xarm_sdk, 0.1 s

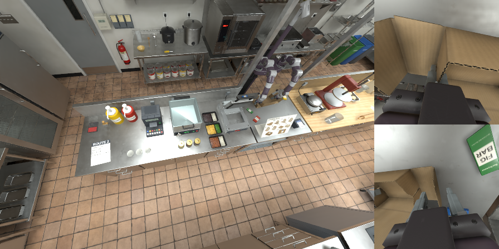R 473 -232 91, -19 26 -95, 8 -96 -28, 50. L 396 113 31, -35 -3 -94, 8 -100 0, 7. Base. Camera 1307 -1550 1540, -41 14 -90, 20 98 6
right.set_servo_cartesian([473.3, -232.1, 90.7, -163.7, 9.3, 7.4])
right.set_gripper_position(450)
left.set_servo_cartesian([396.1, 112.7, 31.2, 179.7, 20.5, 4.7])
left.set_gripper_position(59)
base.move(0.0, 0.0, 0.0)

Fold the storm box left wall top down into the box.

right.set_servo_cartesian([473.0, -223.3, 55.7, -165.0, 9.6, 7.4])
right.set_gripper_position(360)
left.set_servo_cartesian([396.1, 112.8, 29.6, 179.6, 20.6, 4.7])
left.set_gripper_position(0)
base.move(-0.1, 0.2, 0.0)
